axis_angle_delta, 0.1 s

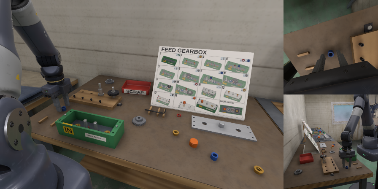R 410 219 24, 0 0 -100, 100 1 0, 40. Base. Camera -19 -273 394, 85 24 -48, 28 -96 2

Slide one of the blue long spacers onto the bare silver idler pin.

position: 0.0 0.0 -0.8; rotation: 0.58 -0.81 0.10 0.1
base: 0.0 0.0 0.0
